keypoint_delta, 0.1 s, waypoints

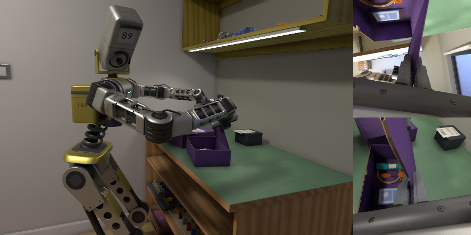R 202 221 1086, 8 51 86, 93 -34 11, 7. L 184 221 1255, 25 50 -83, 94 -34 8, 7. Base. Camera 400, 0 17 99, 100 -2 0

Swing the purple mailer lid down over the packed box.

R463520497536490503523483501 L463520496523481501536488502 B500500500
